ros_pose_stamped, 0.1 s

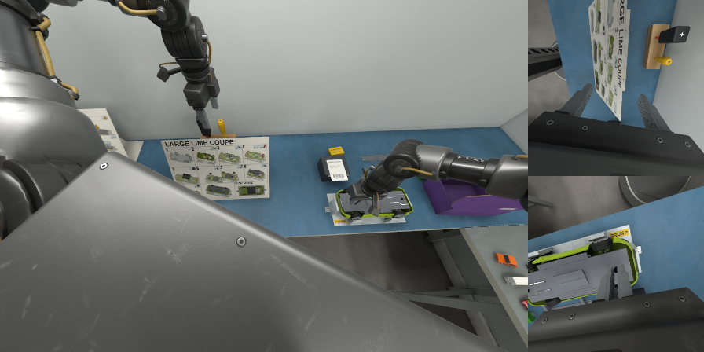R 495 -176 956, 0 -1 -100, -47 88 0, 8. L 431 381 1220, 0 0 -100, 95 30 0, 80. Base. Camera 109 30 1616, 44 22 -87, 45 -89 0
right_pose: {position: {x: 0.4952, y: -0.1758, z: 0.9560}, orientation: {x: 0.240, y: -0.971, z: 0.002, w: 0.002}}
right_gripper: {position: 0.0079}
left_pose: {position: {x: 0.4306, y: 0.3814, z: 1.2202}, orientation: {x: -0.592, y: -0.806, z: 0.001, w: 0.001}}
left_gripper: {position: 0.0802}
base: {forward: 0.0000, left: 0.0000, turn_left: 0.000}

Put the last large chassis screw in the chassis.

right_pose: {position: {x: 0.5007, y: -0.1685, z: 0.9509}, orientation: {x: 0.240, y: -0.971, z: 0.002, w: 0.002}}
right_gripper: {position: 0.0000}
